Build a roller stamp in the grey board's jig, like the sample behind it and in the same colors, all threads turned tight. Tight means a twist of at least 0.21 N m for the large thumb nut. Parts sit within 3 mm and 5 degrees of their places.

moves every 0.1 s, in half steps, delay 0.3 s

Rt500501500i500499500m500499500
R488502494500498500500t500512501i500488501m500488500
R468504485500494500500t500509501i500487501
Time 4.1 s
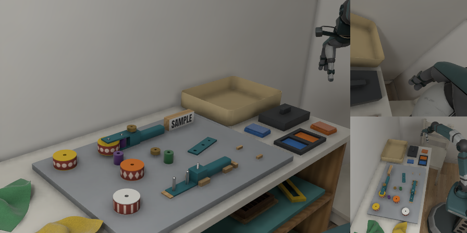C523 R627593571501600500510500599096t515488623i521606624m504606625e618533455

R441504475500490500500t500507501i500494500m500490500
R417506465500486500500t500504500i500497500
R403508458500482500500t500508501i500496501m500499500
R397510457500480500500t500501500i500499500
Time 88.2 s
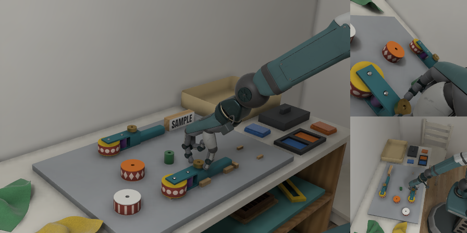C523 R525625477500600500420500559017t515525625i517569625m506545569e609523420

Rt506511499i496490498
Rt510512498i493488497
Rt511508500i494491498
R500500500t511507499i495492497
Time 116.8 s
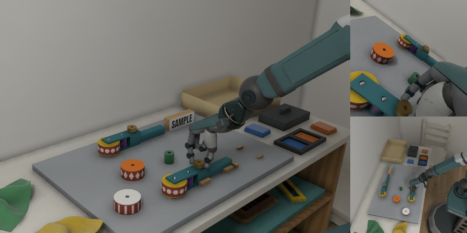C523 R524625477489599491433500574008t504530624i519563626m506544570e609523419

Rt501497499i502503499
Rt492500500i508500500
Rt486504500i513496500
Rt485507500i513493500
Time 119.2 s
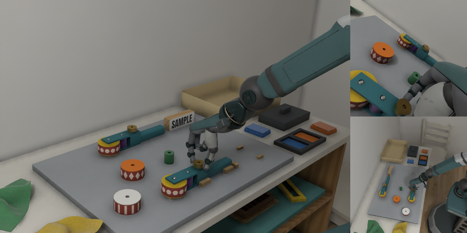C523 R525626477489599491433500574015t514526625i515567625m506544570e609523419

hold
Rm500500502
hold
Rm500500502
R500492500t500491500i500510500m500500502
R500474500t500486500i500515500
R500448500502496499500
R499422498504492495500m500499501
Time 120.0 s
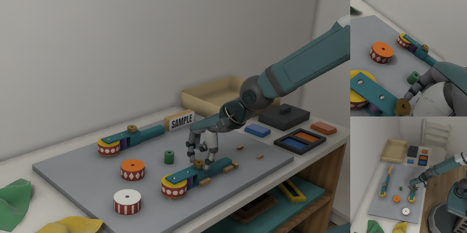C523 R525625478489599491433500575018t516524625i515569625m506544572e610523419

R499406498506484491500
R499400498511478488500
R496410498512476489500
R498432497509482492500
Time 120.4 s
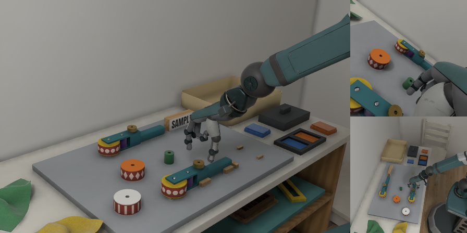C523 R525616478491599492432500573038t515511625i515584625m506544574e614523415

R499460498507488495500
R500482500503494498500
hold
R498500501
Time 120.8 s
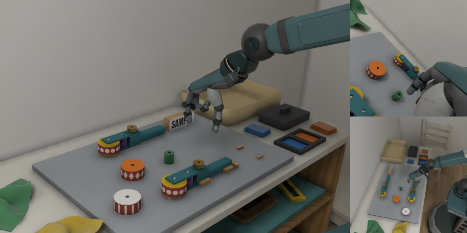C523 R525598477499600499422500562039t516510625i515584625m506543574e619524412

hold
hold
hold
hold
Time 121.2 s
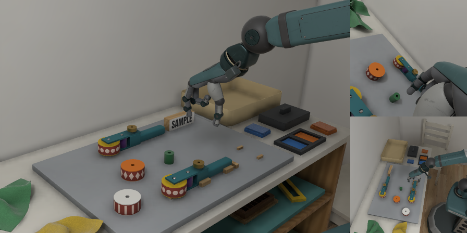C523 R525595478500600500420500560039t516510625i515584625m506543574e619524412

hold
hold
hold
hold
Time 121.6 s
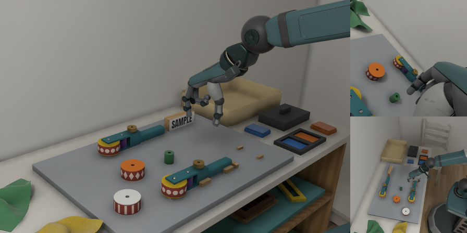C523 R525595478500600500420500560039t516510625i515584625m506543574e619524412

hold
hold
hold
hold
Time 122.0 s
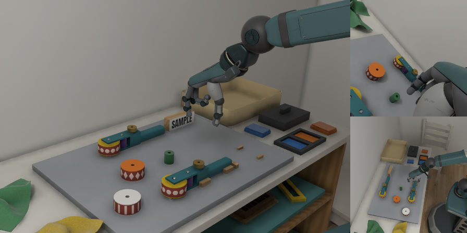C523 R525595478500600500420500560039t516510625i515584625m506543574e619524412

done
